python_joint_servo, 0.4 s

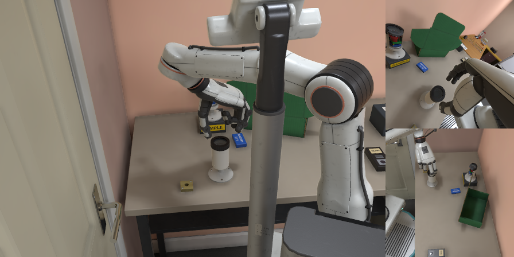R joints -71 3 99 -73 119 78, 319 362 191, 0 0 -100, 70 -72 0, 73, tips 21 19 177, 34 113 178, 9 114 178, -14 57 94, -31 56 84. Torso joints 435. Base. Camera -612 58 854, 76 33 -56, 36 -93 -5
arm.servo_j([-1.240, 0.051, 1.722, -1.268, 2.068, 1.369])
arm.gripper.move(0.073)
arm.move_thumb(0.021, 0.019, 0.177)
arm.move_index(0.034, 0.113, 0.178)
arm.move_middle(0.009, 0.114, 0.178)
arm.move_ring(-0.014, 0.057, 0.094)
arm.move_little(-0.031, 0.056, 0.084)
torso.move(0.435)
base.move(0.000, 0.000, 0.000)

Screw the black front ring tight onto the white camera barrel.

arm.servo_j([-1.262, -0.065, 1.785, -1.264, 1.969, 1.227])
arm.move_little(-0.030, 0.055, 0.084)
